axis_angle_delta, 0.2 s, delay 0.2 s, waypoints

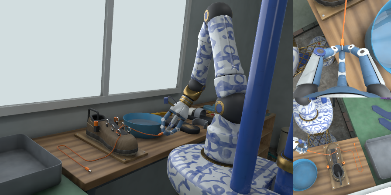R 372 -70 66, 20 48 -85, 61 -74 -27, 3, tips 0 -11 146, 8 5 145, -6 3 144. Base. Camera -271 763 431, 67 -72 -20, -71 -69 9

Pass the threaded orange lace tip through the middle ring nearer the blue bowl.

position: 0.4 1.0 -4.6; rotation: -0.97 0.25 0.07 1.3; gripper: 0.1; thumb: 0.0 0.3 -0.1; index: -0.3 -0.3 -0.2; middle: 0.3 -0.1 -0.2
base: -0.1 0.0 0.0
